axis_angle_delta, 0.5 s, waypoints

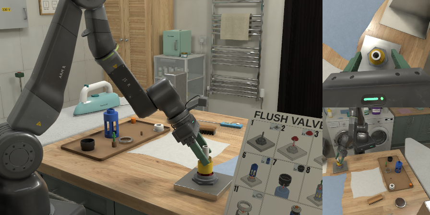R 401 -399 959, 10 -55 -83, -98 -18 0, 75. Base. Camera -639 -662 1395, 90 35 -26, 36 -93 -1

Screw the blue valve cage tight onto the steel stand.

position: 0.0 -0.1 1.4; gripper: 8.0
base: 0.0 0.0 0.0
